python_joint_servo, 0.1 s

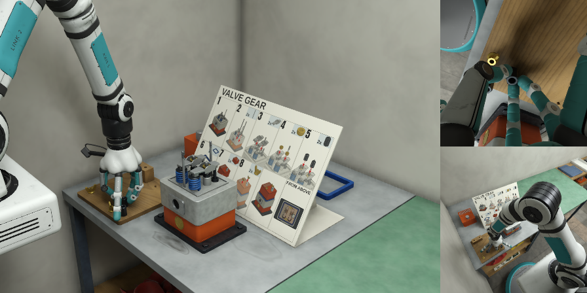R joints -24 37 121 0 22 47, 456 181 39, 0 0 -100, 92 -38 0, 14, tips 0 -17 148, 113 -36 129, 8 11 148, -9 12 148, -112 -36 130. Torso joints 744. Base. Camera -161 -920 755, 59 69 -42, 75 -66 -1
arm.servo_j([-0.426, 0.644, 2.105, 0.006, 0.390, 0.815])
arm.gripper.move(0.014)
arm.move_thumb(0.000, -0.017, 0.148)
arm.move_index(0.113, -0.036, 0.129)
arm.move_middle(0.008, 0.011, 0.148)
arm.move_ring(-0.009, 0.012, 0.148)
arm.move_little(-0.112, -0.036, 0.130)
torso.move(0.744)
base.move(0.000, 0.000, 0.000)

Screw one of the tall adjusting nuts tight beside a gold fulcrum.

arm.servo_j([-0.426, 0.645, 2.106, 0.006, 0.390, 0.815])
arm.gripper.move(0.000)
arm.move_thumb(0.000, -0.008, 0.142)
arm.move_index(0.108, -0.035, 0.133)
arm.move_middle(0.003, 0.004, 0.143)
arm.move_ring(-0.006, 0.007, 0.143)
arm.move_little(-0.108, -0.036, 0.133)
